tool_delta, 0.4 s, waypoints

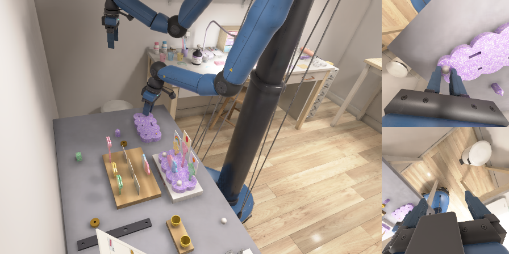R -313 493 1248, 0 100 0, -5 0 100, 94. L -104 699 990, -18 98 6, -33 0 -94, 24. Base. Camera 742, 9 61 79, 99 -14 0

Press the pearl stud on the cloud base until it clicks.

L501517490500521500500 B500500500
